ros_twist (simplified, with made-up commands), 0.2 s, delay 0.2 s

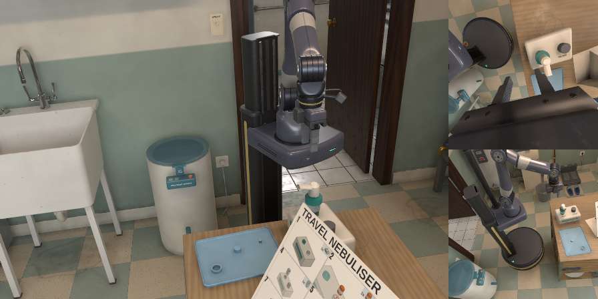R 376 -206 275, 0 0 -100, 96 -28 0, 50. Base. Camera 1190 -926 834, -78 42 -47, 51 86 -7

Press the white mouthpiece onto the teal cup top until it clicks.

finished: true
